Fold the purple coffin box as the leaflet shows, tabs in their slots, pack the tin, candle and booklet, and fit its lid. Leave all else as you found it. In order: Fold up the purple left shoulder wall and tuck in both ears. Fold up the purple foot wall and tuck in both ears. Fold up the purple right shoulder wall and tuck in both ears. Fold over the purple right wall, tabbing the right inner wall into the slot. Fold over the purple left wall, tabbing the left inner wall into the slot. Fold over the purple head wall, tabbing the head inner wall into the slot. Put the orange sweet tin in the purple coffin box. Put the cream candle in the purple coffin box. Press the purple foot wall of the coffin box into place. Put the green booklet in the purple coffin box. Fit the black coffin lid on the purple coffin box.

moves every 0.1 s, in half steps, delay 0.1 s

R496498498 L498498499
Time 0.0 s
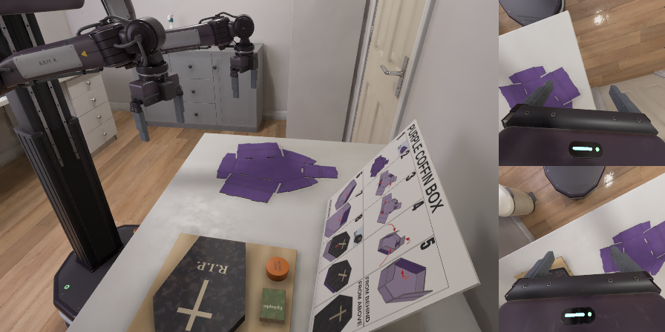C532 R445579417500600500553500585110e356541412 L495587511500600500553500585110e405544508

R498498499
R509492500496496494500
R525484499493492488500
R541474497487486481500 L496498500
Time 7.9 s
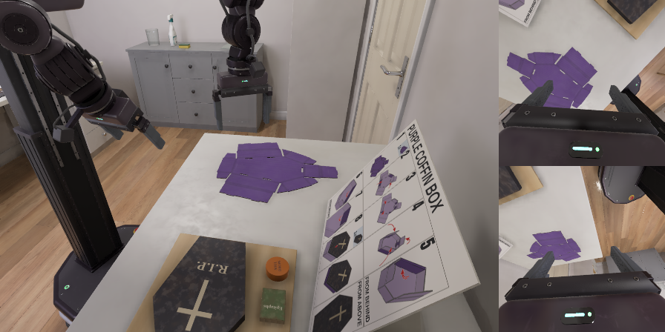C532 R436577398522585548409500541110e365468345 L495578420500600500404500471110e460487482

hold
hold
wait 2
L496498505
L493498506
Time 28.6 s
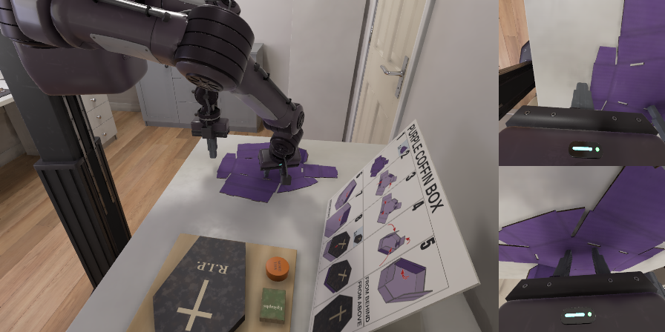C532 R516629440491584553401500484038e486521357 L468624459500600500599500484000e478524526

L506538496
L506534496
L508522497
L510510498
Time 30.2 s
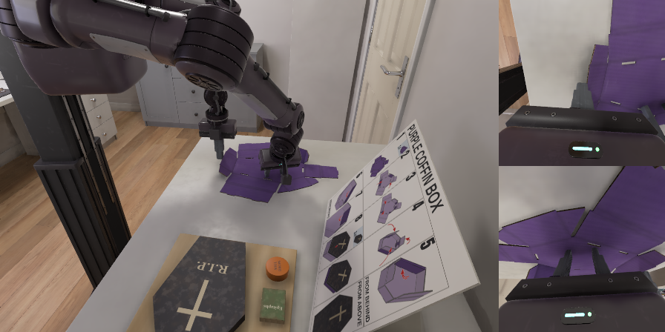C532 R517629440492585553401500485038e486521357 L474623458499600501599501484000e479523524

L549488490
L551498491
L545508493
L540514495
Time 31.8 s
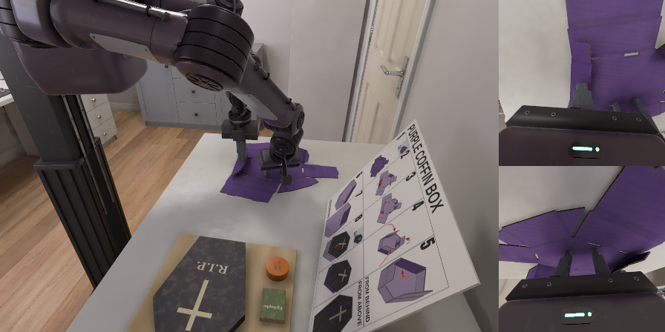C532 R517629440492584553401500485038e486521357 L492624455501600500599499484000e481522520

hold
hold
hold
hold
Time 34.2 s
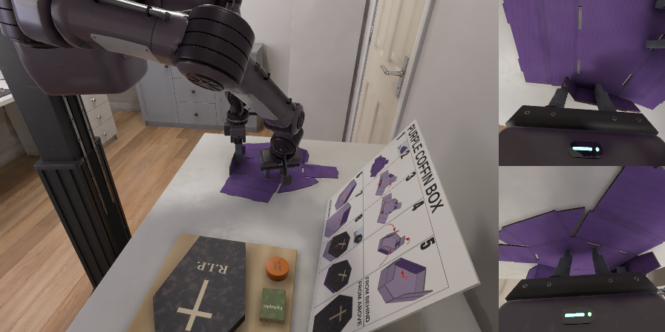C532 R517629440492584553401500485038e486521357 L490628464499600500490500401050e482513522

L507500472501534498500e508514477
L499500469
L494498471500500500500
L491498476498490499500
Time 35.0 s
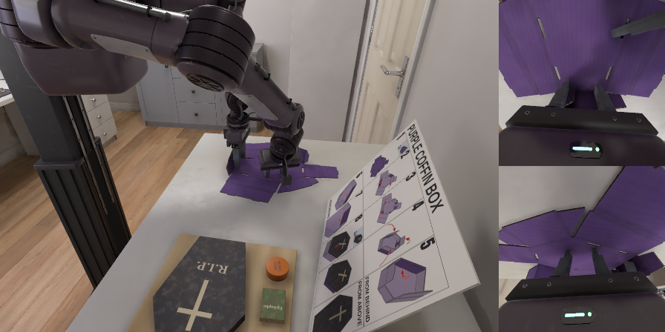C532 R517629440492584553401500484038e486521357 L491627458500600500473500404050e483515519

L503488541500494500500
L501456527500490500500
L495428506500490500500
L476448480500492500500
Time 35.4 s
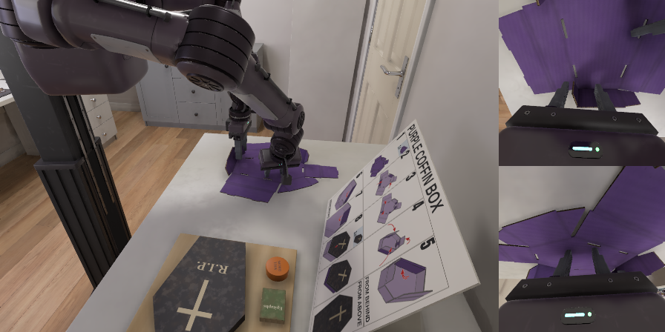C532 R517629440492585553401500484038e486521357 L491621465500600500477500403050e480510526

L456482457502494501500e517496468
L449498445502494501500e523508451
L450500443500494500500e519516449
L454502452500496500500e517514455
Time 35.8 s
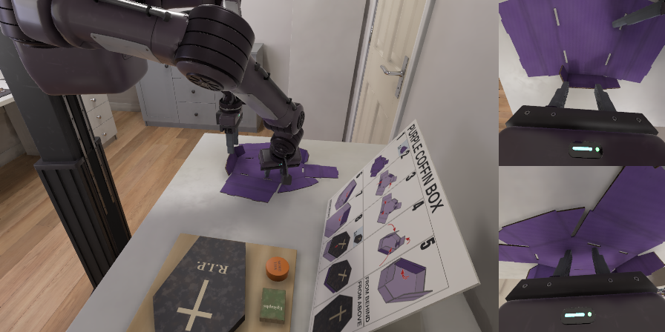C532 R517629440492584553401500484038e486521357 L482616455500600500482500402050e483511518

L465506466500496500500e512514466
L480528482
L494552495
L507552499
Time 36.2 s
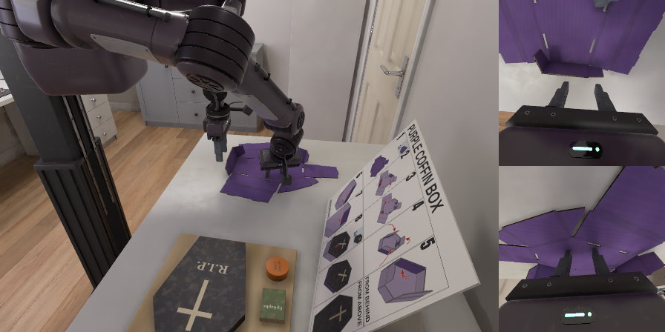C532 R517629440492584553401500484038e486521357 L476621449500600500485500401050e485516512

L517538497
L522520495500494500500
L523506493500484500500
L520500494498466499500
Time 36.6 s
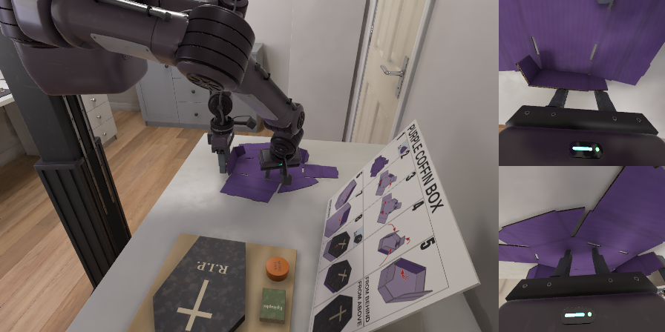C532 R517629440492584553401500484038e486521357 L480628448500600501488500401050e485519510

L518498495498452499500
L518498500500446500500
L516498503500444500500
L515500510501450498500
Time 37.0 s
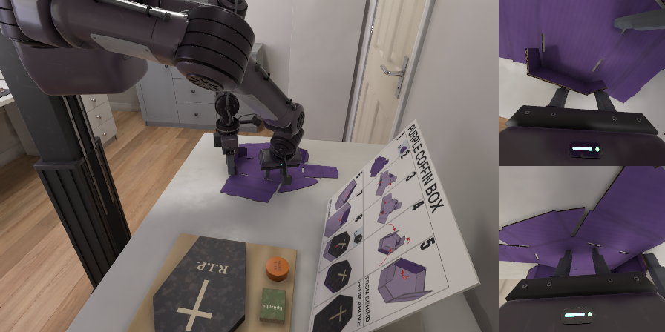C532 R517629440492584553401500484038e486521357 L483628447499600500524500403050e484523512

L514500518501460498500e495502515
L509500524500478500500
L503498526500498500500
L499500526500510500500
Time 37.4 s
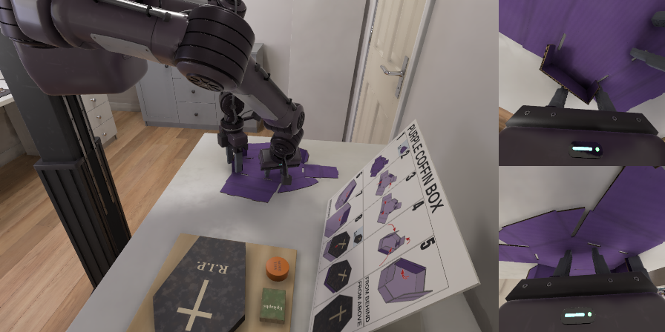C532 R517629440492584553401500484038e486521357 L486628451499600500546500411050e483523516

L498500519500514500500
L498500495500504500500
L497498470500490500500
L490496460500488500500
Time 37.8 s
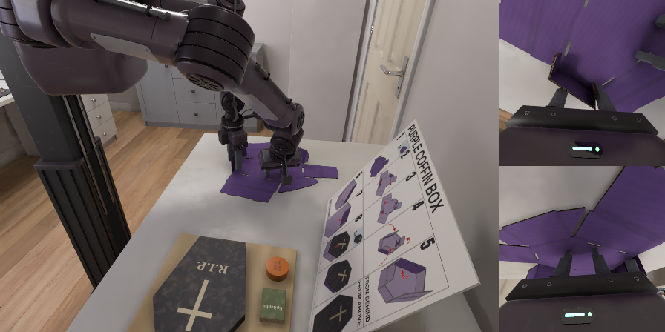C532 R517629440492584553401500485038e486521357 L486628451500600500543500410050e483523515

L488486465
L489454477e512468479
L489428490500504500500e511448492
L492448498
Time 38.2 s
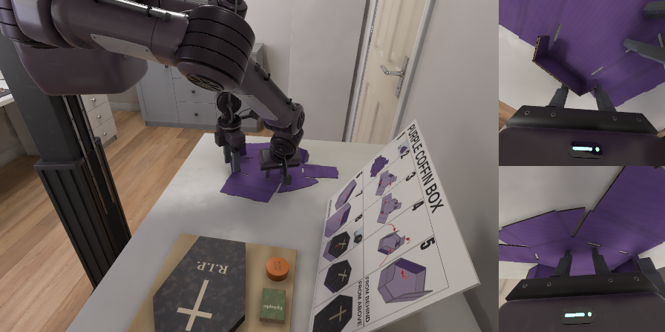C532 R517629440492584553401500485038e486521357 L484621445500600500546500411050e485517511

L496482503
hold
hold
hold
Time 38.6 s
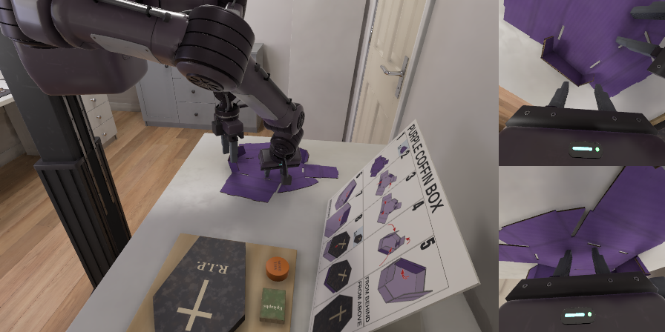C532 R517629440492584553401500485038e486521357 L483616445500600500545500411050e485516512

hold
R494480499 L515492511493482506488
R495446496496494498462 L536486522484464510500
R510428489494468488500 L555490533474446517500
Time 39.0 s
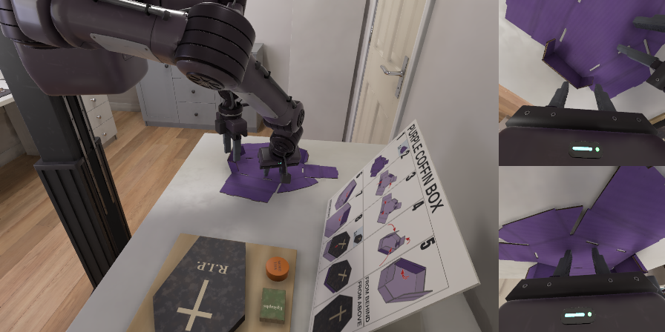C532 R516626440491585552401500484038e486520356 L486615446497600496553498415050e484516514

R518440475490438480500 L567496541470434521500
R527466466485420475500e515458552 L576500545467428522500
R531488462482414472500e514486555 L577504543467428522500
R532500460484414473500e509496560 L571520538471436519500
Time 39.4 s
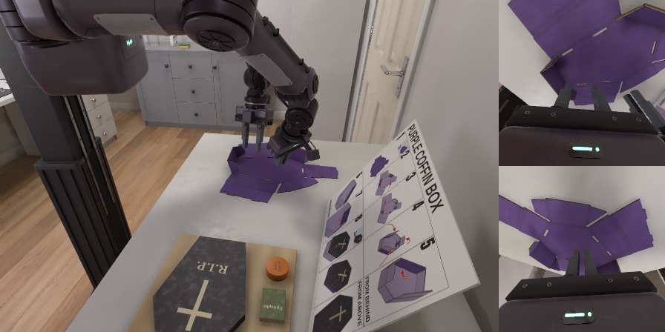C532 R521616434483591538421511439001e488508360 L502615455489595470588495453038e475520533

R535502459484414473500e512496559 L558540532477446516500
R535502459484412473500e508506553 L530552516487468509500
R535502459483412470500e505504540 L507554503495490502500
R534502461484416473500e503506530 L499546497
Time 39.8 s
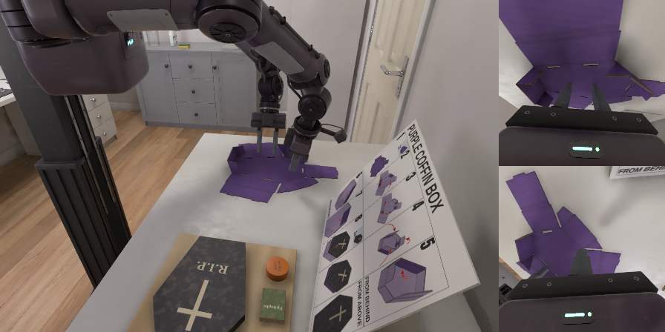C532 R530616425485598515479512403000e490507371 L512624461492588454599501485038e469527539

R532500464485424475500e500508518 L497532496e508514484
R524500472489442481500e502506510 L497520496
R517502482493460486500e501500507 L496514498
R507516490497478492500e502516505
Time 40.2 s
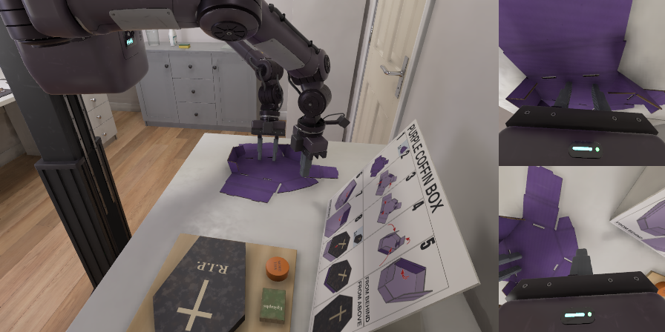C532 R536617418499600500534501406000e491507374 L512629460493588453599500484038e469530537

R504526497e500532504 L496514498
R499530497e501532507
R498522499e502524510
R500512500500500500500
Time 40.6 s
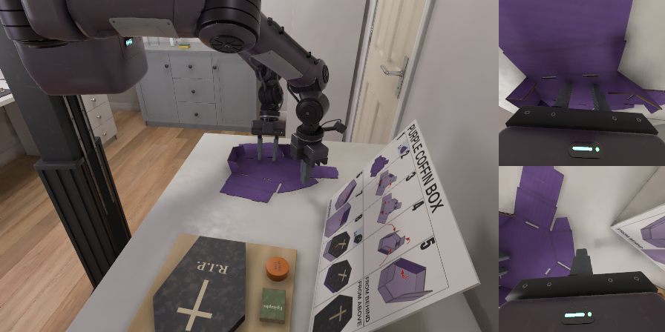C532 R537622418500600500537500407000e490512374 L512629460493588453599500484038e469530537

R499510497
R499506497
hold
hold
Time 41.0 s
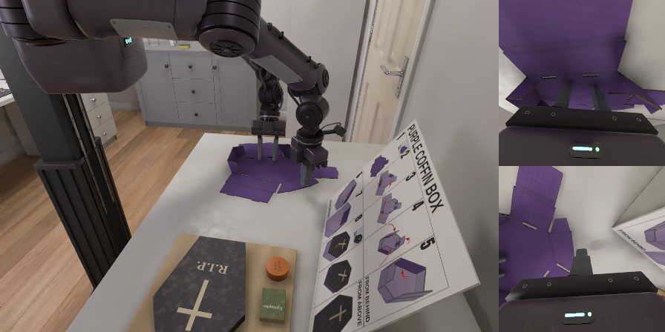C532 R537624418500600500537500407000e490513375 L512629460493588453599500484038e469529536

R498520499500502500500
R498538499500504500500
R496534503
R497520507
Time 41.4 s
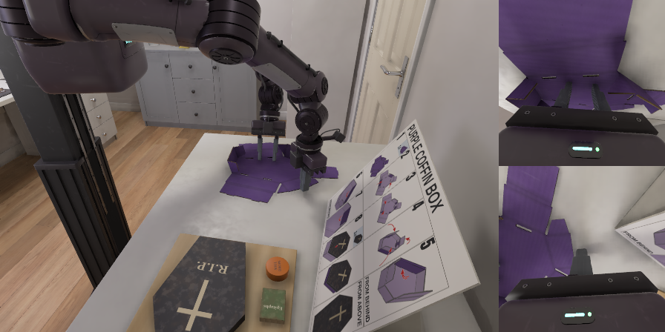C532 R537630418500600500535500407000e490518377 L512629460493588453599500484038e469529536

R494512508
R493504510
R495500511
R496500509
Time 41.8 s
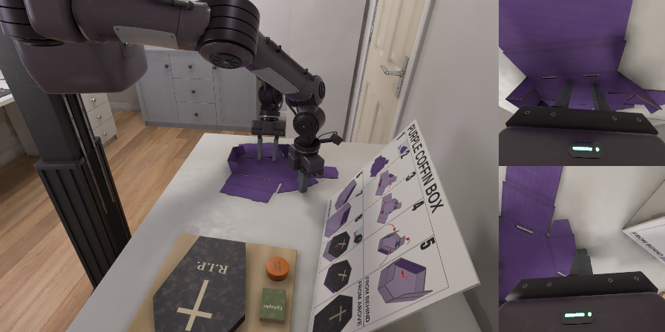C532 R536631420500600499535499406000e490519379 L512629460493588453599500484038e469529536

R496496509
R496490509
R496484509
R495478511
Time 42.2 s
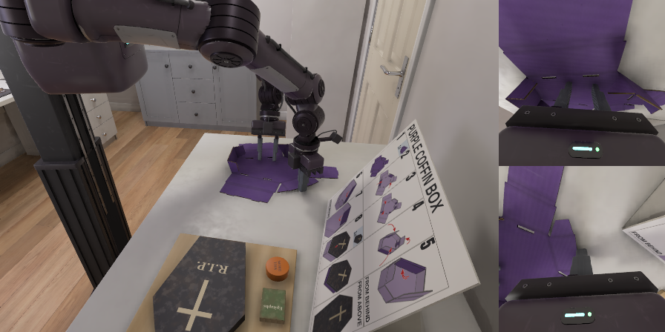C532 R536629420500600499535499406000e490518379 L512629460493588453599500484038e469529537

R492472516
R491470520
R486470529
R486472535
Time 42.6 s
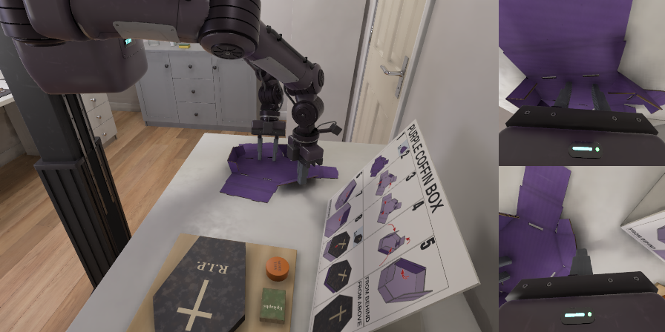C532 R535624422501600499535498406000e490515378 L512629460493588453599500484038e469529537

R482480542
R480488546
R480500546
R482506542
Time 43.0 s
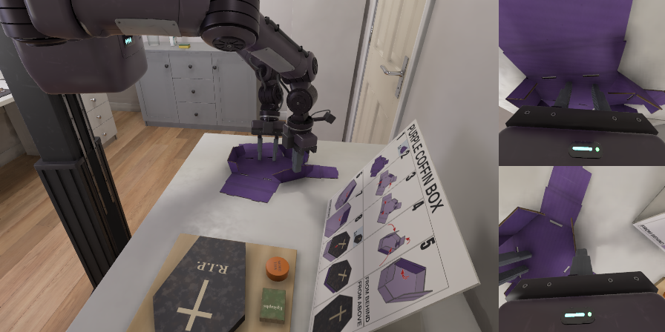C532 R532620431500600499535499407000e491512381 L512629460493588453599500484038e469529536

R483514536
R486520529
R491518518
R495512506
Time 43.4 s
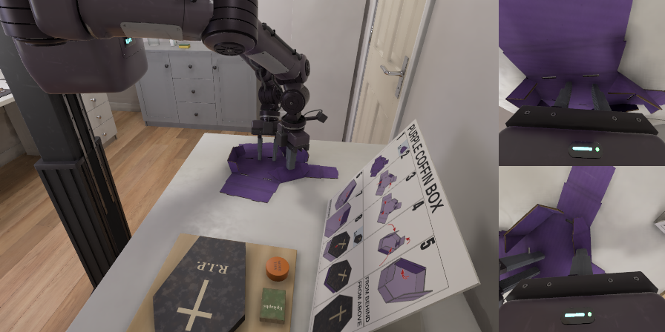C532 R529624439500600500535500407000e490516388 L512629460493588453599500484038e469529536

R497508501
R498508499
hold
hold
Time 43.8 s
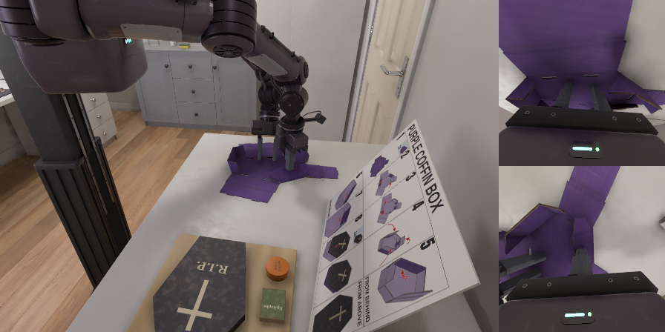C532 R529624440500600500535500406000e490516389 L512629460493588453599500484038e470529536

hold
hold
hold
hold
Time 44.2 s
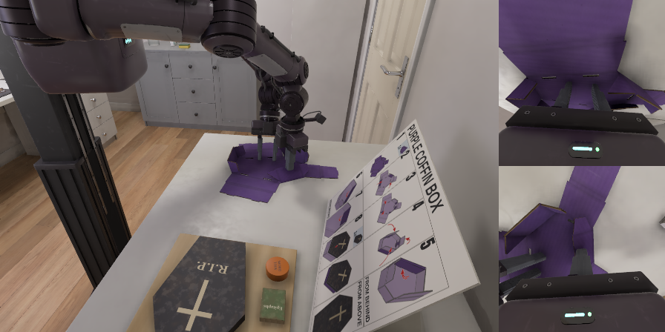C532 R529624440500600500535500406000e490517389 L512629460493588453599500484038e470529536

hold
hold
R499502497500500500540
R500484496500500500540
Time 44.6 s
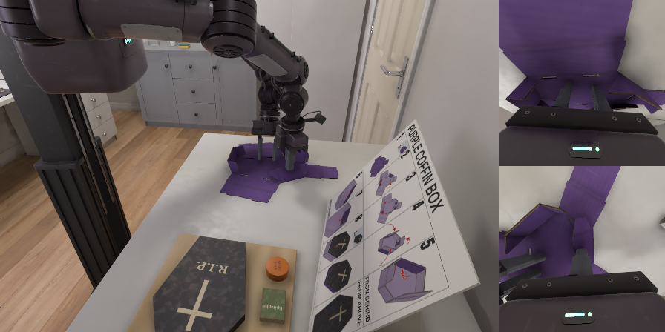C532 R529624440500600500535500407000e490516389 L512629460493588453599500484038e470529536

R499464493500502500540
R493456486500512500540
R485464475500524500537
R479480466500536500500
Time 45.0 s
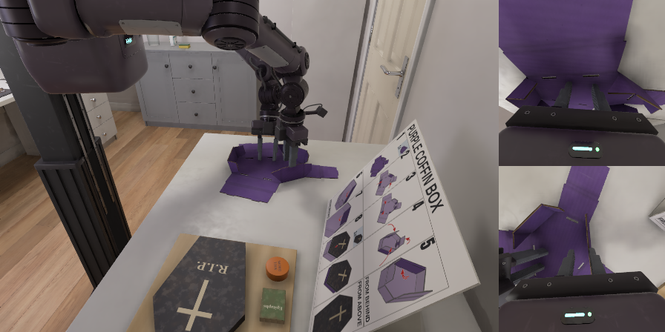C532 R528617438500600500529500404035e490513385 L512629460493588453599500484038e469529536

R473496459500546500500
R470502459500546500500e498502453
R476508467500542500500
R491532482500542500500
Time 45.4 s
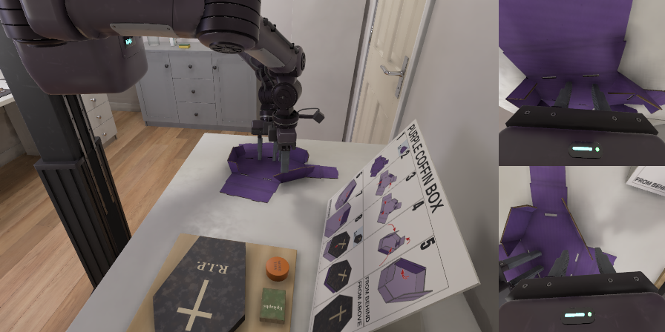C532 R521616429501600500492500400050e490512371 L512629460493588453599500484038e469530537

R501556498502548501500
R506554507500560500500
R505536509500570500500
R502516510500568500500
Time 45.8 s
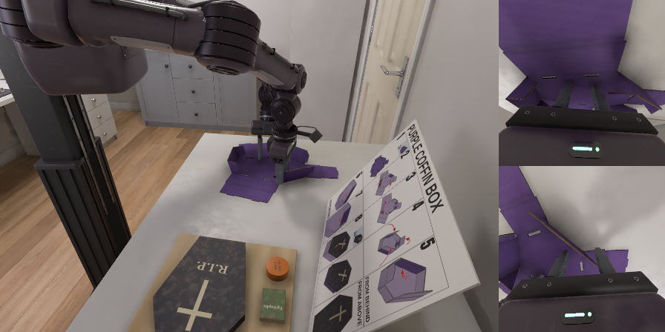C532 R522626430500600500456500410050e489520373 L512629460493588453599500484038e469530537

R501504512500562500500
R500500513500558500500
R499500515500556500500
R503500517500554500500
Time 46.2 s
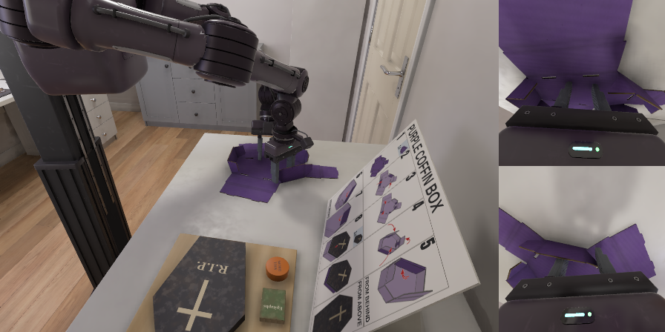C532 R522628433500600499416500445050e488527376 L512629460493588453599500484038e469530537

R504500515500548500500
R506500512500538500500
R506498510503528499500
R496494500
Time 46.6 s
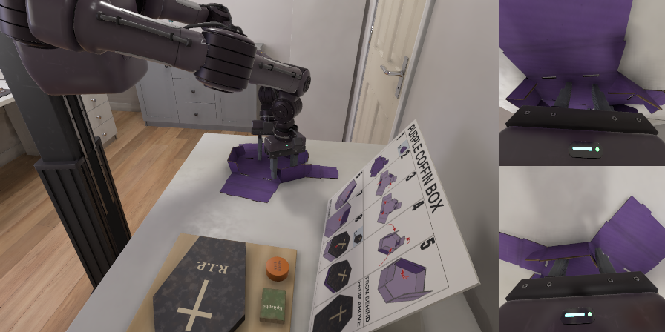C532 R524628436500600500404500473050e488530378 L512629460493588453599500484038e469530537

R486486493500502500500
R486454491500496500500e508474484
R496428494e510458483
R518446495500524500500
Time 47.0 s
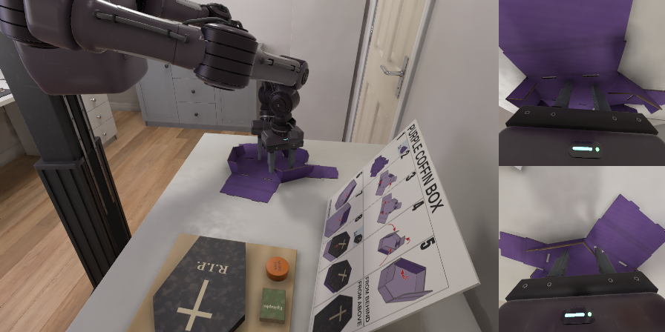C532 R522620435500600500404500472050e488527375 L512629460493588453599500484038e469530537

R536482499499556502500
R549498503499572502500
R553500505500580500500
R552500502500580500500
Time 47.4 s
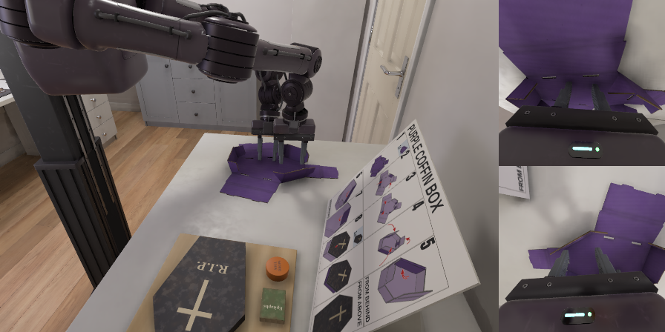C532 R532616436500600500403500524050e489526381 L512629460493588453599500484038e469530537

R550500502500576500500
R541500502501562498500
R527506499501542498500
R510530498500504500500
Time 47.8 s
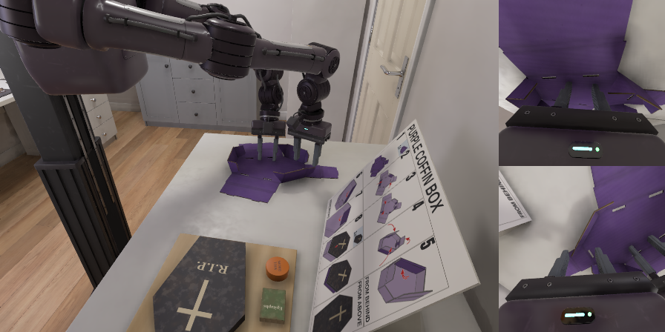C532 R541617436500600500424500565050e488527390 L512629460493588453599500484038e469530537

R496554498500466500500
R489552499501440498500
R487536498501430498500
R488518501500432500500
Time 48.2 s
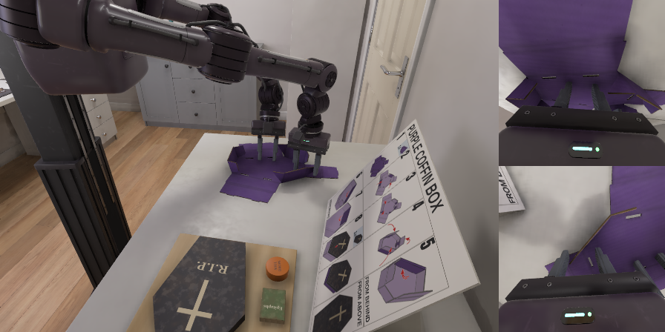C532 R540627436500600500405500532050e486530394 L512629460493588453599500484038e469530537

R488504507500436500500
R487498509501440498500
R487498509501442498500
R483498508500446500500e504486502
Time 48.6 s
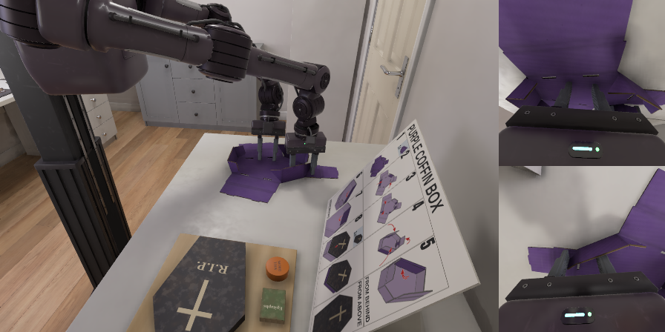C532 R538628438500600500401500485050e486529394 L512629460493588453599500484038e469530537

R481498508500448500500
R478498505500458500500
R476498500502468501500
R477498493500482500500
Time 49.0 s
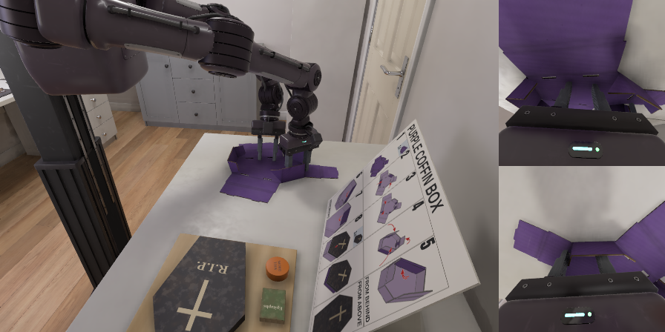C532 R533628440500600500411500454050e488526391 L512629460493588453599500484038e469530537

R484498492500494500500
R511496501500504500500
R534486507500512500500
R528454507500514500500
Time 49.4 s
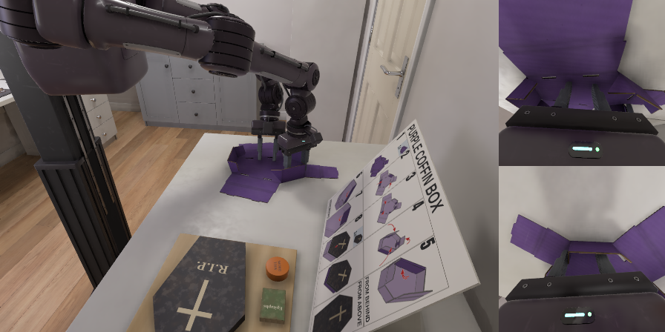C532 R535626440500600500411500455050e487526393 L512629460493588453599500484038e469530537

R513428502500510500500
R502446496
R498482495
hold
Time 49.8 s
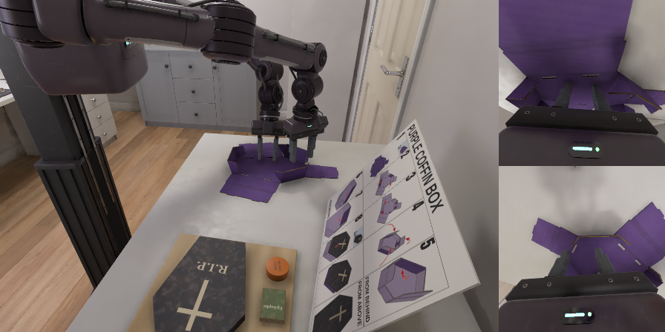C532 R537616440500600500409500459050e489521391 L512629460493588453599500484038e469530537

hold
hold
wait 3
R500500496
hold
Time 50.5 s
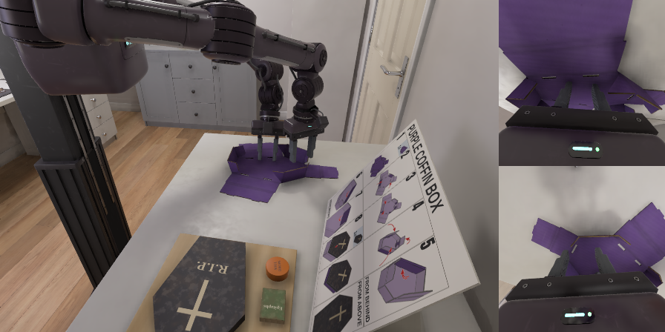C532 R537616441500600500409500459050e489521391 L512629460493588453599500484038e469530537

hold
hold
R464500474500484500460
R429500449500468500460
R414500435502460501460
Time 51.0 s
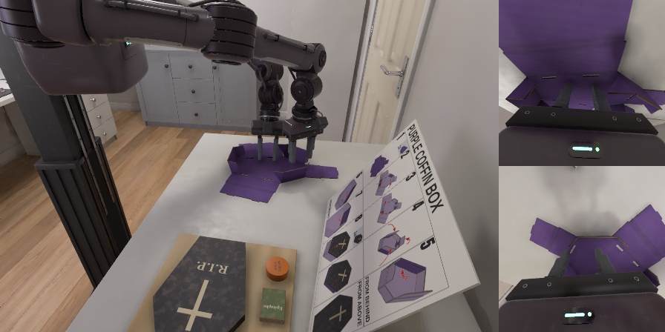C532 R534616439500600499411500454050e489520386 L512629460493588453599500484038e469530537

R406500431502456501500
R401500429500452500460
R399500428499452502469
R402502431499454502500
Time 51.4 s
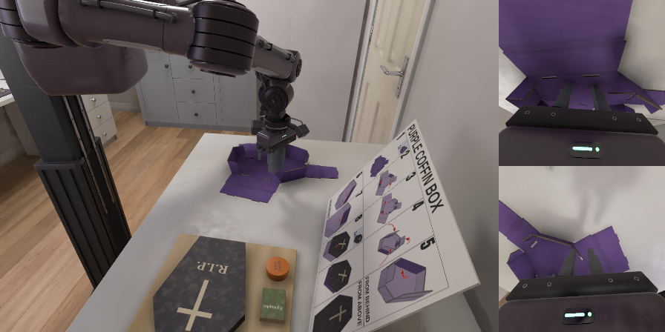C532 R511616422501600500434501425010e486518356 L512629460493588453599500484038e469530537

R411502436499458502500
R428500446499466502500
R449500463499474502500
R470510479500486500500
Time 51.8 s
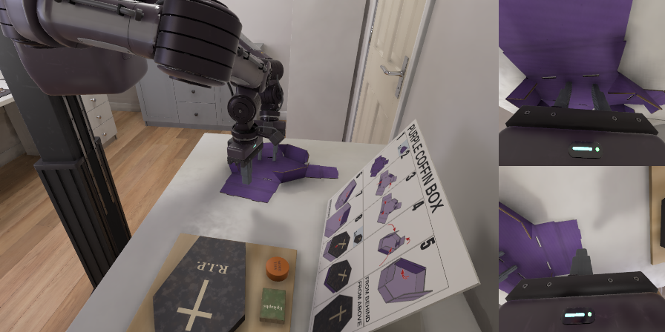C532 R493616410501600500459500409000e481516343 L512629460493588453599500484038e469530537

R490524493500496500500e499508502
R499528497e503510508
R500524500e499518502
R498518499e497520501
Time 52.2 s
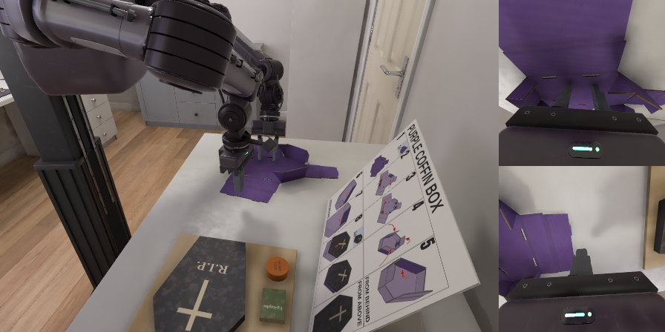C532 R491621408501600500463500407000e481518343 L512629460493588453599500484038e469530537

R501512498
R500506500
hold
hold
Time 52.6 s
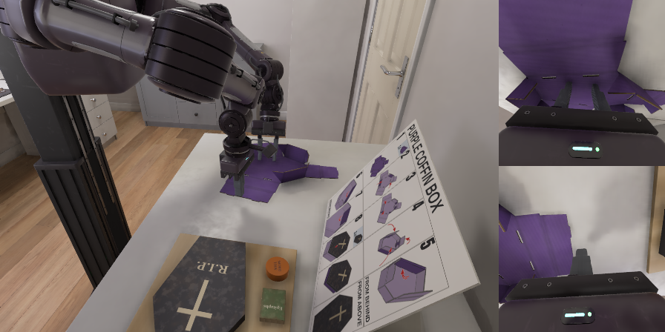C532 R491624408500600500463500407000e480521343 L512629460493588453599500484038e469530537

hold
hold
hold
R502500501
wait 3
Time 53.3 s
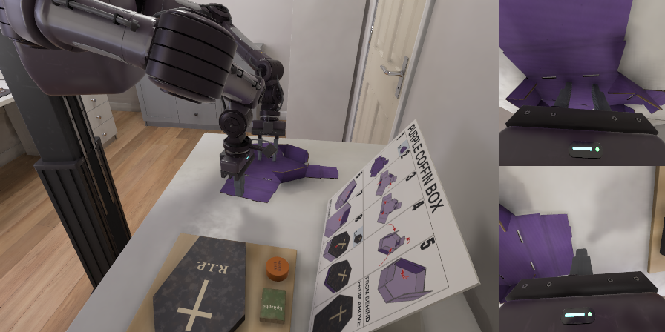C532 R491624408500600500463500407000e480521344 L512629460493588453599500484038e469530537

R501520503
R504538506500498500500
R503534508
R503522508
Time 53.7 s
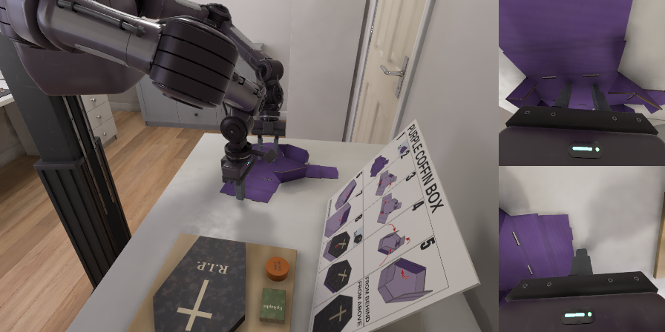C532 R491629410500600500463500407000e481524346 L512629460493588453599500484038e469530537

R505512509
R504506511
R503500512502500501500
R504498511
